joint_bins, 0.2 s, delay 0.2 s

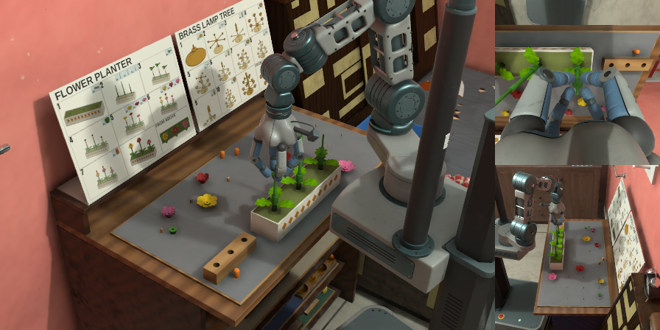R joints 30 -100 6 120 0 54 13, 310 212 192, 0 0 -100, 55 84 0, 22, tips 0 -20 157, 20 0 157, 0 21 157, -21 0 157. Torso joints 584. Camera -588 1130 1089, 61 -56 -57, -67 -74 1

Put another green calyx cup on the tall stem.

124 133 122 116 128 146 124 48 128 128 128 128 128 128 128 128 128 128 128 128 128
